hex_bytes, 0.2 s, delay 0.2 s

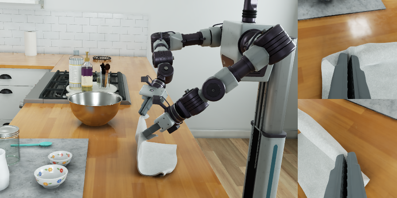R -11 462 1391, -43 66 -62, -82 1 57, 4. L 5 463 1180, -70 66 29, 38 0 92, 4. Camera 1510, 1 27 96, 100 -5 0

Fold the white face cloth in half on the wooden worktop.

800800800800800800F10800800800800800800FFF
